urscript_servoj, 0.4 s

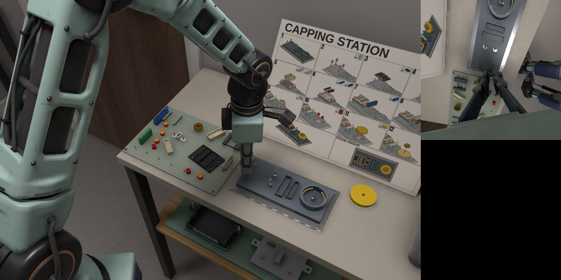R joints 36 33 -10 112 10 36 41, 356 -320 67, 1 0 -100, -100 8 -1, 11. Torso joints 334. Base. Camera -205 -255 775, 67 1 -74, -5 -100 -6
servoj([0.6333, 0.5710, -0.1821, 1.9466, 0.1792, 0.6348, 0.7220])
rq_move(235)
set_torso([0.334])
set_base([0.000, 0.000, 0.0000])

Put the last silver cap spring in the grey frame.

servoj([0.6355, 0.5798, -0.1799, 1.9471, 0.1821, 0.6257, 0.7194])
rq_move(242)
set_base([0.000, 0.000, 0.0002])
